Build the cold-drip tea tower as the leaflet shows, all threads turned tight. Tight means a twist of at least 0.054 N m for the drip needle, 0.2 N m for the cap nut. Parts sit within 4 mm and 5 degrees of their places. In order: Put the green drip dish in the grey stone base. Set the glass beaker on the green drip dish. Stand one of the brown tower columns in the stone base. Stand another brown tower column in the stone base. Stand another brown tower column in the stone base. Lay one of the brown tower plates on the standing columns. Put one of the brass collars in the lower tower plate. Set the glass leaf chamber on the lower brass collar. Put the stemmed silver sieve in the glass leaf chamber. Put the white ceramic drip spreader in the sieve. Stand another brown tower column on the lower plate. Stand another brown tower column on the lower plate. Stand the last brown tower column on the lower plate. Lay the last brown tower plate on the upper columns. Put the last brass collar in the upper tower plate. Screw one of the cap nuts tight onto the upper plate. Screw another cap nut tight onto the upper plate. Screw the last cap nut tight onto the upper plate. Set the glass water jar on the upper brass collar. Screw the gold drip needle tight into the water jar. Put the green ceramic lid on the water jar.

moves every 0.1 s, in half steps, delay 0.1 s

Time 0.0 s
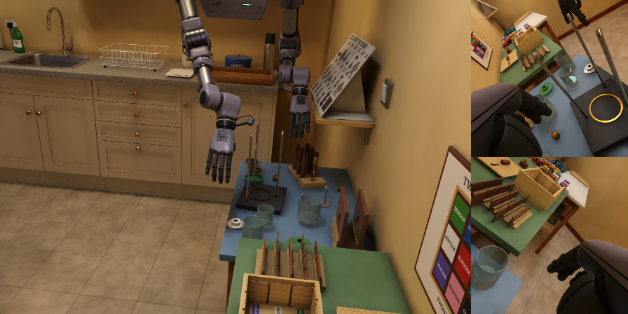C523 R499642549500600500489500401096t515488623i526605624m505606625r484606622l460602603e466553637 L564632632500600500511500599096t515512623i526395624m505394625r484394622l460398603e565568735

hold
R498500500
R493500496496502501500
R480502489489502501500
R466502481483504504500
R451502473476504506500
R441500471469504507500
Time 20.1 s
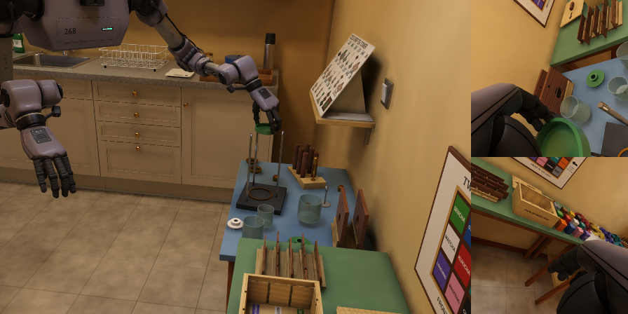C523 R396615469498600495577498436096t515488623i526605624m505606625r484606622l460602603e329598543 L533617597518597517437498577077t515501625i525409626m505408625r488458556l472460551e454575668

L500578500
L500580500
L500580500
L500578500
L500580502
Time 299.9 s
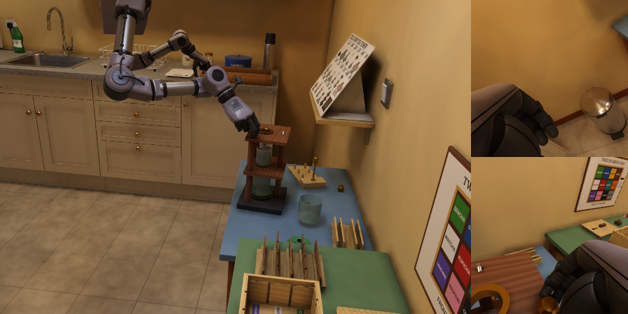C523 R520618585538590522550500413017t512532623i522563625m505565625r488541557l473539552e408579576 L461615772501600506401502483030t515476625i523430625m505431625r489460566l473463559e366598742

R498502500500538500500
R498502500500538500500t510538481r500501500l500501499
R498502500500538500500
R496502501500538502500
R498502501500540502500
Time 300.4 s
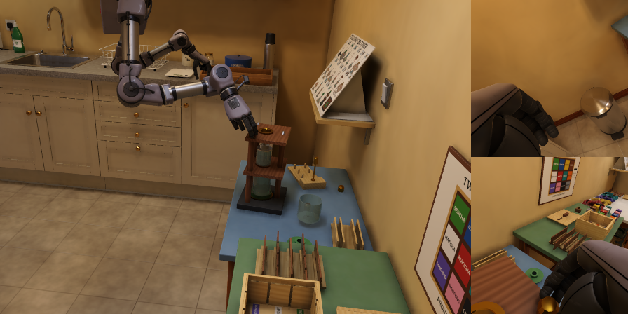C523 R520618585543590509519500402017t512532623i522563625m505565625r488543556l472540551e413591592 L461615772502600506401502483030t515476625i523430625m505431625r489460566l473463559e366598742

R498502501500540500500
R498502501500538500500t512538480i498482492
R500502502500538500500
R500502502500530500500t507520493i499490497m500489496
R500502502500516500500t501500500i500499500m500499500
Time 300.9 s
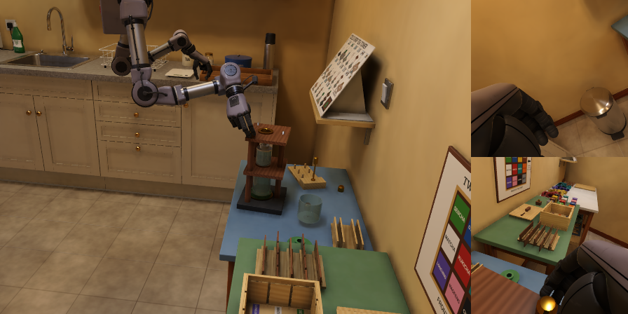C523 R520618585543590494486501401017t511532623i522564625m505565625r488543556l472540551e422596607 L461615772502600506401502483030t515476625i523430625m505431625r489460566l473463559e366598742

R498502500t501499500i500500501m500500499
Rt501499500i500500499m500501500
Rt501500500i500500499
R502500500t500499500i500501499m500501500
Rt500498500i500502500m500504500
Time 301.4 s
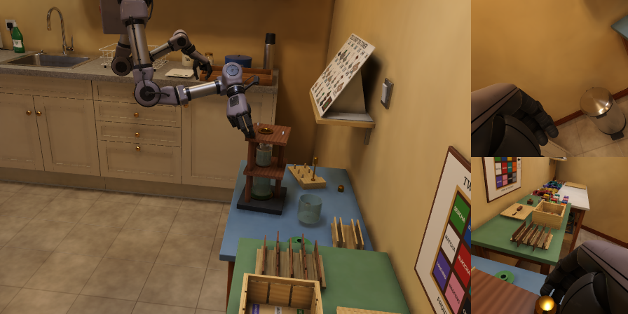C523 R519619584543590492482500402022t511529623i522566625m505566625r488543556l472540551e424596609 L461615772501600505401502483030t515476625i523430625m505431625r489460566l473463559e366598742

Rt500498500i500502500
hold
Ri500499500m500501500
hold
Rm500499500
hold
R500500500500492500500
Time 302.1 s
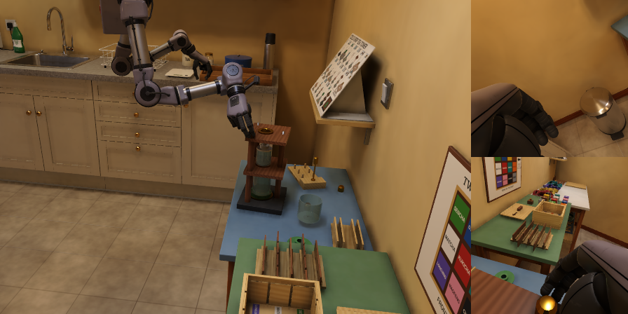C523 R520619585543590492482501402026t511527623i522567625m505569625r488543556l472540551e425596609 L461615772501600505401502483030t515476625i523430625m505431625r489460566l473463559e366598742

R499500498498478500500
R497500495498468500500m500499500
R498500493500462500500
R499500496500462500500t501499500r500499502l500499502
R499500496500462500500t502499500r500499504l500499503
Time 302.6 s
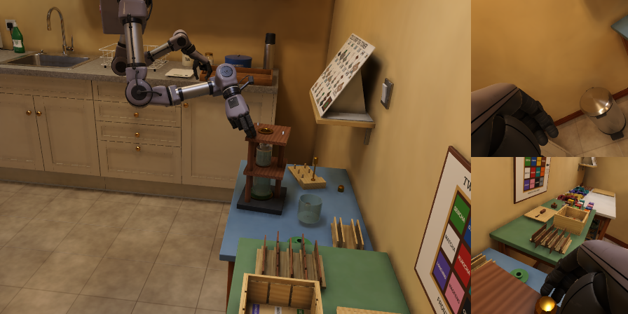C523 R520619584544590502506500400025t511527623i522567625m505567625r488543556l472540551e418595601 L461615772501600505401502483030t515476625i523430625m505431625r489460566l473463559e366598742

R501502496500462500500r500499503
R501500496500462500500i500501500r500499504l500499503
R499500496502464500500t501500501r500499504l500499504
R499500496502464500500t501500501
R501500496500462500500
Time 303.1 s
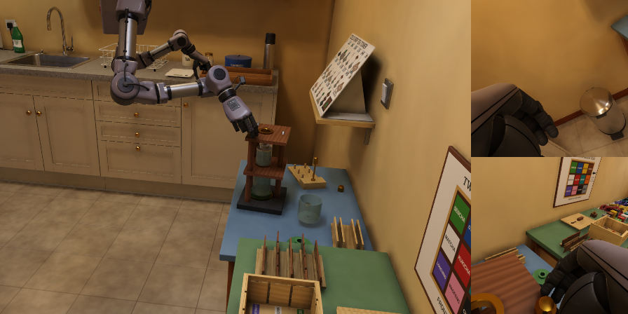C523 R519619584540590517539500408027t513526624i522568625m505568625r489541562l473538556e410586585 L461615772501600505401502483030t515476625i523430625m505431625r489460566l473463559e366598742

R501500496500462500500t501500500r500500501
R500500498500472500500
R500500500502486499500
hold
R500500500500500500500
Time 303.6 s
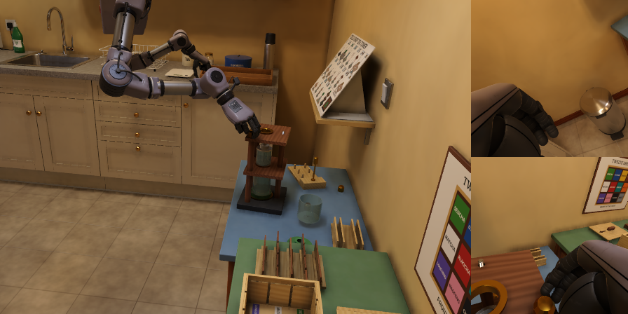C523 R519619583535590526560500420027t514526624i522568625m505568625r489541564l473538557e407575571 L461615772501600505401502483030t515476625i523430625m505431625r489460566l473463559e366598742

Rt501503500i500497500m500497500r500499502l500499502
Rt501504500i500496500m500496500
Ri500496500r500500502
Rt500499500i500496500m500495500l500500501
Ri500501500m500495500
Ri500501500m500494500
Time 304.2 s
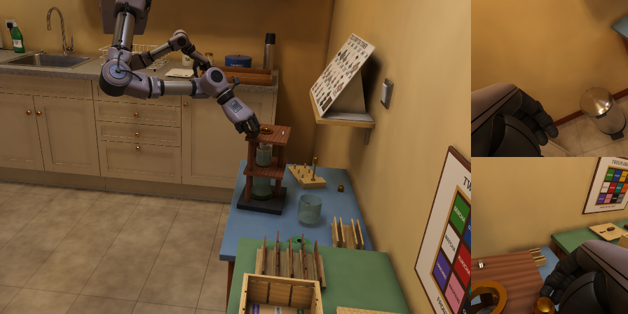C523 R519619583535590525559499420024t515526625i522564625m505566626r489540566l473537559e407574571 L461615772502600505401502483030t515476625i523430625m505431625r489460566l473463559e366598742

Rt501501500i500499500m500496499
Rt502517496i499491498m500492496r500500499l500500499
Rt504533488i499483494m500484492r500500497l500500497
Rt505541480i498478491m500482490
R500500500500508500500t505539481r500500497l500500497
R500500502500522500500t505539481i498478491m500481491r500500497l500500498
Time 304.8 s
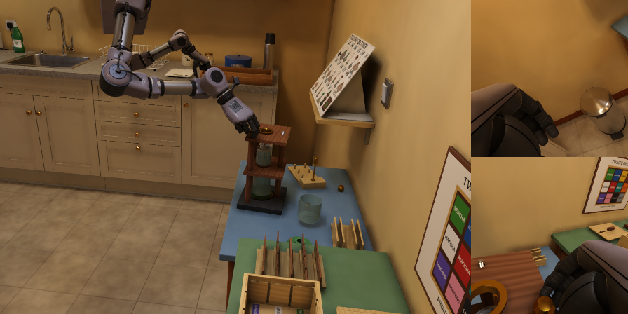C523 R519619583535590526559500420018t515530624i522563625m505562624r489540564l473537557e407574571 L461615772501600505401502483030t515476625i523430625m505431625r489460566l473463559e366598742

R500502502500532500500l500500498
R500502502500536500500m500480490r500500497l500500498
R498502501500538500500
R498502501500538500500t510536482r500501497l500501498
R498502501500540500500t512535484m500480490r500501497l500501498
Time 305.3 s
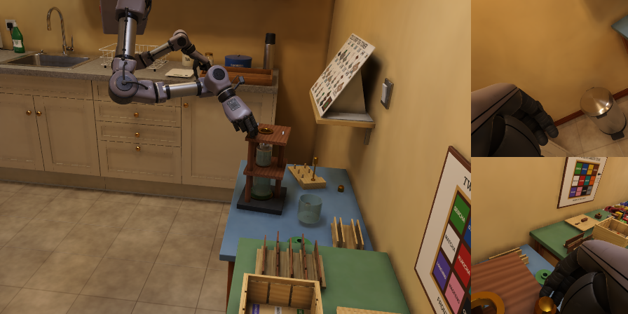C523 R519619584541590516536500407017t510531623i522563625m505563625r489540560l473537554e410586584 L461615772502600506401502483030t515476625i523430625m505431625r489460566l473463559e366598742

R500502500500538500500
R501502502500538500500
R503502503500538500500t513533485i498479492m500483491r500501499l500501499
R503502503500538500500i498480492m500484491
R501504502500538500500t515532486r500502499l500501499
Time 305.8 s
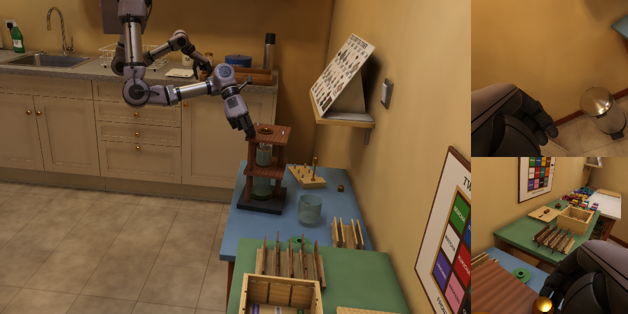C523 R519619584544590501503500400016t509531623i522563625m505561625r488542556l473539552e418594600 L461615772501600506401502483030t515476625i523430625m505431625r489460566l473463559e366598742

R507502504500538500500t513531487m500487493l500501499
R510502502500538500500
R510500500499530498500t505515496i499489497m500498500
R509500498499516498500t499498501i500499500m500511506r500499500l500499501
R509502496t499496501i500499500m500512506
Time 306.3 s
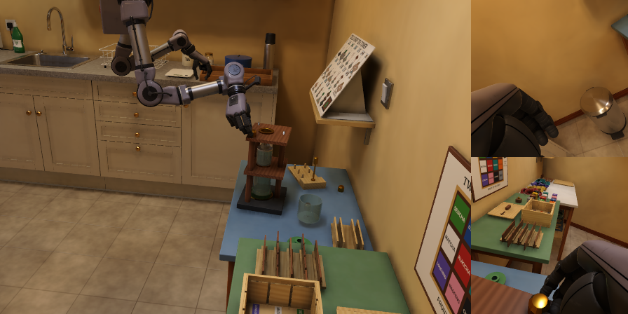C523 R518619585542590488471500404006t511535622i522565626m505548618r488543555l472540551e427597612 L461615773501600506401502483030t515476625i523430625m505431625r489460566l473463559e366598742

Ri500499499
R509500496t500498500i500500499m500511505
Rt500498499m500512505
Rt500495500i500503500m500517506
Rt500496500m500519507
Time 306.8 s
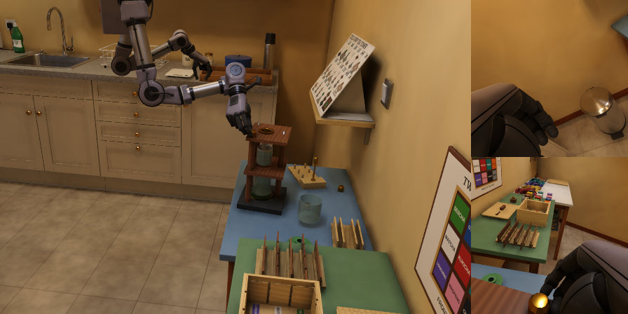C523 R518619585541590487469500405013t510530623i522566625m505551618r488542555l473539552e428597612 L461615772501600505401502483030t515476625i523430625m505431625r489460566l473463559e366598742

Rm500520507
Rt501499500i500500499m500506502r500499502l500500501
Rt502499500i500499500m500500501r500499504l500499502
Rt502499501m500496499r500499505l500499503
Rt503499501r500499505l500499505
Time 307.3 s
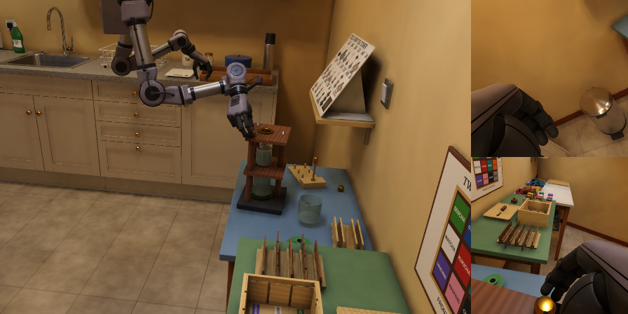C523 R519619584542590487469500405028t511527623i522568625m505570626r488542557l473539553e428597612 L461615772501600505401502483030t515476625i523430625m505431625r489460566l473463559e366598742

Rr500499505
Rl500500503
R500500500500492500500
R500500498500478500500m500498500
R499500498500466500500
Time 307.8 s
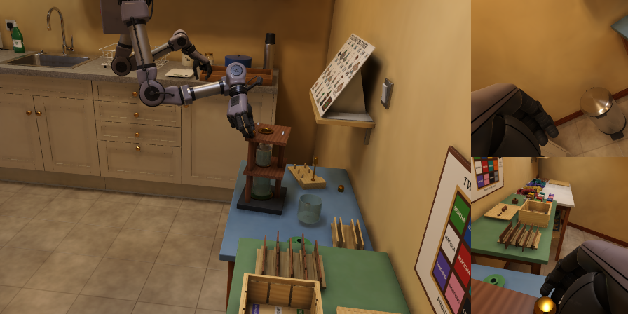C523 R519619584542590487471500404028t514525624i522568625m505569625r489540564l473538558e427597612 L461615772502600505401502483030t515476625i523430625m505431625r489460566l473463559e366598742

R499500498500464500500
R499500498500464500500
R501500496500464500500
R501500496500462500500m500500499r500500501
R501500496500462500500t501500500m500501500l500500501
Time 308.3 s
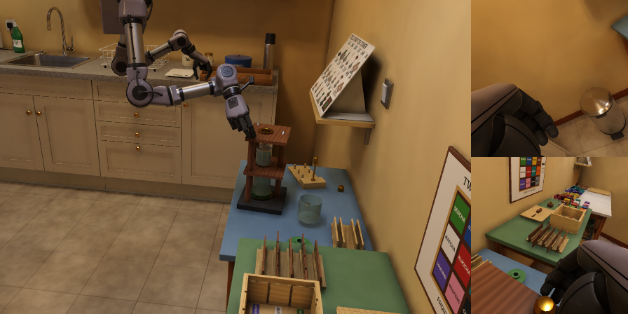C523 R519619584544590501502500400027t514525624i522568625m505567625r489540564l473538558e418595601 L461615772501600505401502483030t515476625i523430625m505431625r489460566l473463559e366598742

R500498498500464500500m500501500
R500498498500464500500r500500501
R501500496502464500500
R501500496502464499500l500500501
R501500496500464498500
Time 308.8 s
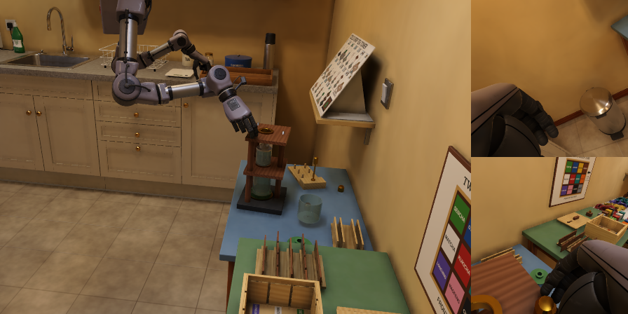C523 R519619584540590515536500407027t515526624i522568625m505568625r489540565l473538559e410587585 L461615772501600505401502483030t515476625i523430625m505431625r489460566l473463559e366598742

R500500498500464500500
R500500498500472500500
R500500500
R500500502502496500500
hold
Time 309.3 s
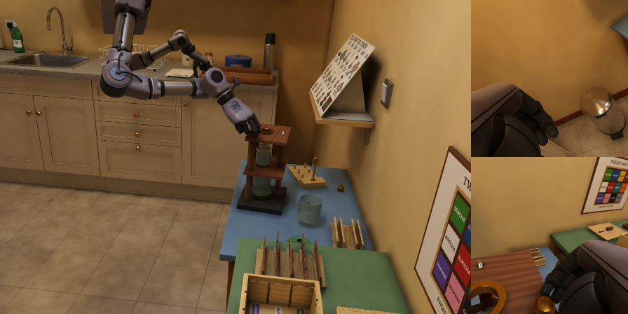C523 R519619583536590525559499419027t515526624i522568625m505568625r489540566l473538560e407575572 L461615772501600505401502483030t515476625i523430625m505431625r489460566l473463559e366598742

R500500500500500500500t500502500i500496500m500497500
R500502500t500506500i499495500m500496500
Rt500504500i499494500m500495500
Rt500498500i500499500m500495500
Rm500494500
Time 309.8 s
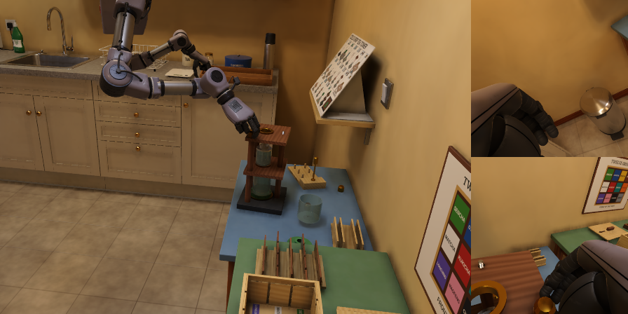C523 R519619583535590525559500419023t515527624i522564626m505567626r489540566l473538560e407575571 L461615772502600505401502483030t515476625i523430625m505431625r489460566l473463559e366598742

hold
Rm500493499
Rt501516496i499491497m500491496r500500499l500500499
Rt503531489i499483494m500484492r500500497l500500497
Rt505541481i498477491m500482490
R500502502500508500500t505538482r500500497
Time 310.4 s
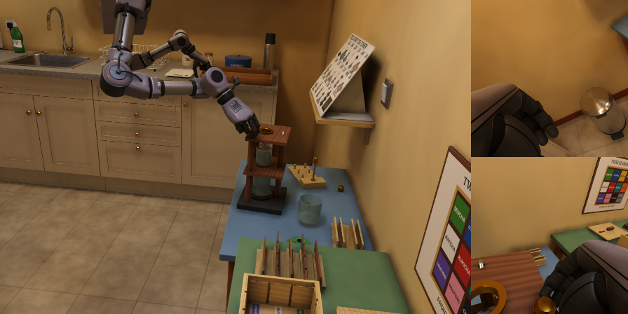C523 R519619583535590525559500419018t515529623i522563625m505561625r489540564l473538558e407575571 L461615772501600505401502483030t515476625i523430625m505431625r489460566l473463559e366598742

R500502502500522500500t505538482i498477491m500482491r500500497l500500498
R499502504500532500500t506538482l500500498
R498502501500538500500i498477490m500481490r500500497l500500498
R498502501500538500500l500500498
R498502501500538500500t510536483m500481490r500501497l500501498
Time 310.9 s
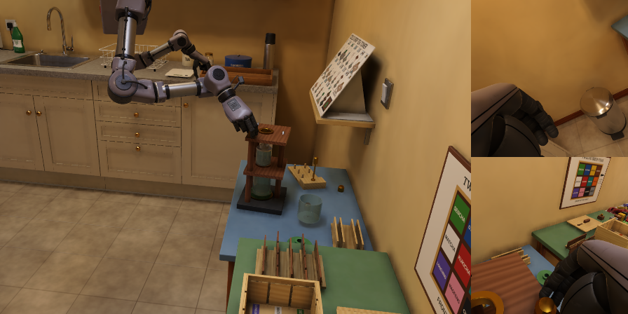C523 R520619584541590516538500408017t510530623i522562625m505562625r489540559l473538555e409584582 L461615772502600506401502483030t515476625i523430625m505431625r489460566l473463559e366598742

R498504501500538500500t512534485i498478491m500482491l500501498
R498504501500538500500i498479491r500501498l500501498
R499504504500540500500t513533486m500483491r500501499l500501498
R503504505500538500500t513532486m500485492r500501499
R503504505500538500500r500501499l500501499
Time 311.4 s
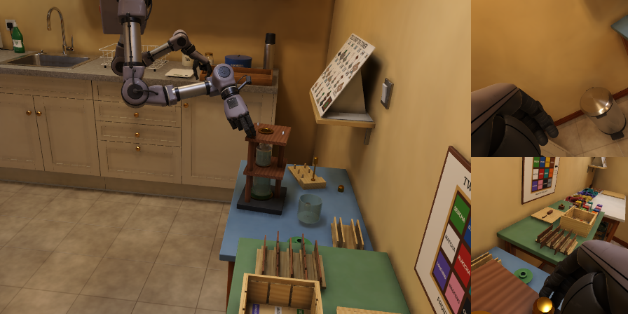C523 R519619584544590502506500400016t509531623i522562626m505561625r488542557l472539552e416593598 L461615772501600506401502483030t515476625i523430625m505431625r489460566l473463559e366598742

R501504504500540500500
R505502505500540500500
R509502504500540500500t514532486i498478491m500487494
R510502502500530500500t508516495i499488496m500494497
R510502500500516498500t499499500i500500501m500503501
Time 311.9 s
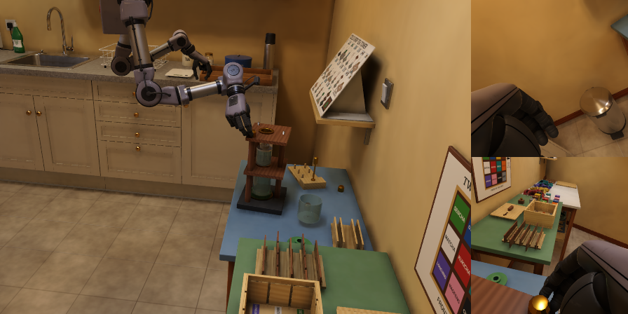C523 R518619584541590488472500404011t512533622i522563626m505556622r488543556l472540551e426597610 L461615772501600506401502483030t515476625i523430625m505431625r489460566l473463559e366598742

Rt498497500i500499500m500507503
R507502498i500500499m500507503
Rt500498500i500500499m500506502
Rt500498500i500501499
Rt500495501i500503500m500509503
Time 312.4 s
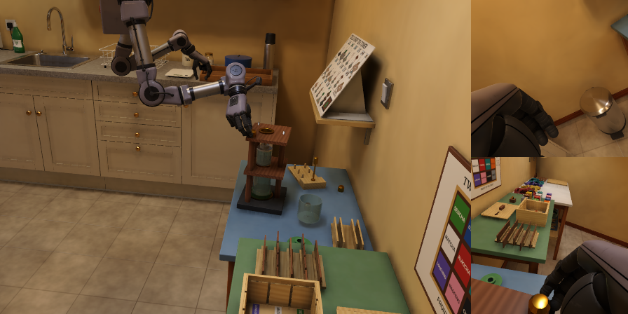C523 R518619584541590486468500405018t510529622i522565626m505560623r488543556l472540551e428597612 L461615772501600505401502483030t515476625i523430625m505431625r489460566l473463559e366598742

Rt500496500i500503500m500505501
Rt501496500m500505501
Rt501500500
Rt500501500
Ri500499500m500501500
Rm500499500
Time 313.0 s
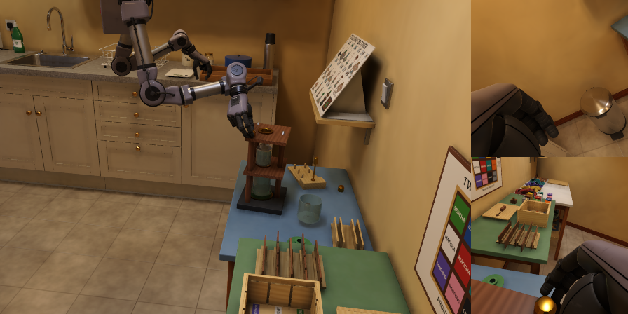C523 R519619584542590486468500405026t510526622i522568626m505567624r488543556l472540551e428597612 L461615772501600505401502483030t515476625i523430625m505431625r489460566l473463559e366598742

hold
R498496501t501497501i500504500m500503501r500499503l500499502
R489478503t503497501i500504500m500505501r500498506l501498505
R478460505501498502500t504497502r500497507l501498506
R468460496504488509500t503496501i500503500m500504500r500499506l500499505
R462470486506476516500t502497501r500500504l500500504
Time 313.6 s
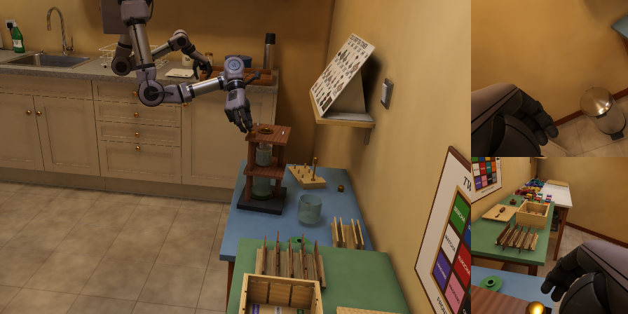C523 R516613585541590488470501405033t513523624i523571626m505571625r489540562l473538556e427597611 L461615772501600505401502483030t515476625i523430625m505431625r489460566l473463559e366598742

R464480479506470518500r500500503l500500502
R470488478506468518500
R478498474506468518500
R481506468506468518500l500500501
R482514465508468518500
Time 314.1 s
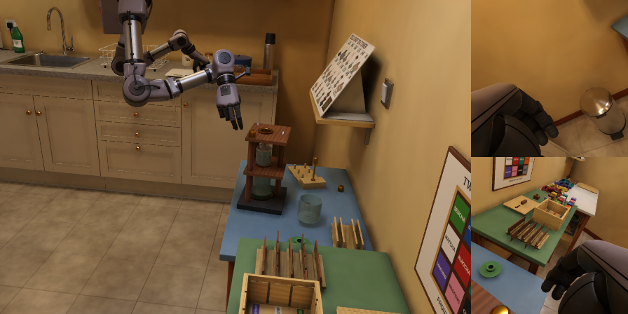C523 R507610579527596502497503400038t515520625i523573626m505573625r489540566l473538559e419589591 L461615772501600505401502483030t515476625i523430625m505431625r489460566l473463559e366598743

R483522461509468521500
R483532451509472521500
R481544444509474523500
R479554435506472524500
R479562427505470522500
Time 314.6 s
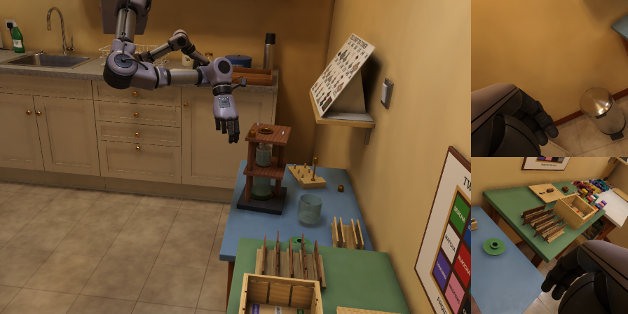C523 R501619567505599514522512403038t515520625i523573626m505573625r489540566l473538560e413566564 L461615772501600505401502483030t515476625i523430625m505431625r489460566l473463559e366598743

R475566426505470520500
R472564429505470520500
R469558433506470518500
R467552434509472515500
R472540439508476510500
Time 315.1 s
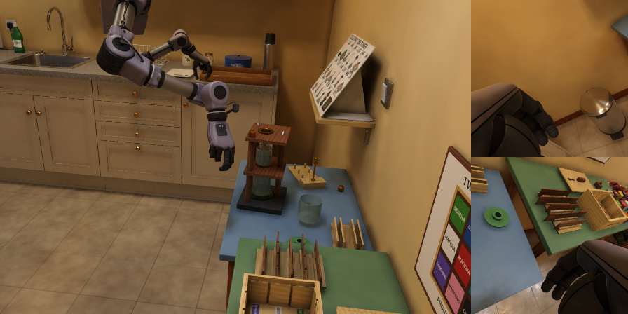C523 R493636549482597518545524414038t515520625i523573626m505573625r489540566l473538560e413553556 L461615772501600505401502483030t515476625i523430625m505431625r489460566l473463559e366598742

R479528453504482507500
R488514474
R496504493500498500500
hold
hold
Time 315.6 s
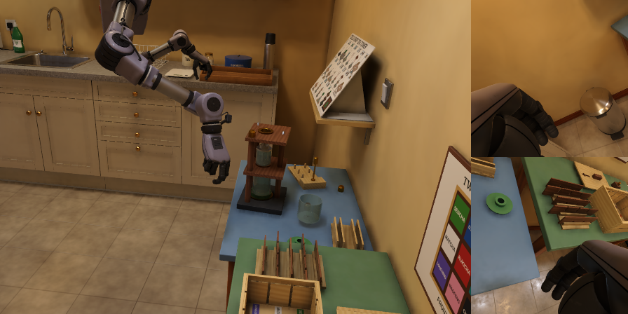C523 R489641541476595519553529420038t515520625i523573626m505573625r489540566l473538560e412550554 L461615772501600505401502483030t515476625i523430625m505431625r489460566l473463559e366598742

hold
hold
hold
R500500502
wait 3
B503498502
B510495507
